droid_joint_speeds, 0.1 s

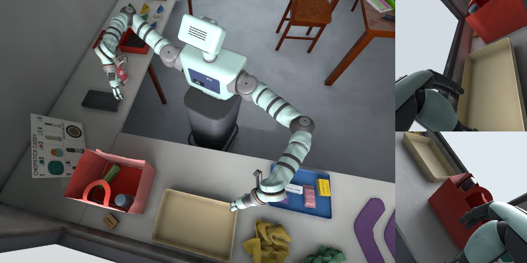R joints 76 123 -56 124 142 -64 7, 373 -351 384, 0 0 -100, 84 54 0, 73, tips 13 -4 105, 18 82 106, 4 82 105. L joints 76 90 -65 79 136 -69 -11, 551 436 309, 0 0 -100, -84 54 0, 63, tips 12 -2 105, 17 -77 106, 3 -77 105. Torso joints 250. Base. Camera 663 368 1183, -32 -27 -91, -51 85 -7

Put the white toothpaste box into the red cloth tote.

[-0.01, -0.03, 0.01, -0.02, -0.02, -0.01, 0.02, 0.10, 0.000, 0.000, 0.000, 0.000, 0.000, 0.000, 0.000, 0.000, 0.000, 0.00, -0.01, 0.00, -0.02, 0.00, -0.01, 0.00, 0.22, 0.000, 0.000, 0.000, 0.000, 0.000, 0.000, 0.000, 0.000, 0.000, 0.000, -0.094, 0.048, 0.48]
